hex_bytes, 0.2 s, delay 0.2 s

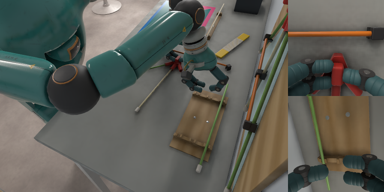R 149 464 404, 29 95 -15, -79 32 51, 17, tips 0 -18 129, 12 17 131, -12 16 131. L 86 521 614, 0 100 1, 82 1 -57, 8, tips 0 15 130, 12 -11 130, -12 -11 130. Base. Camera 535, -7 76 65, 100 9 0

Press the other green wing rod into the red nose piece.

81F7C281981B80F7D9DC8800800800800800800800800800800800800800800800FFF800800800800800800800800800800800800
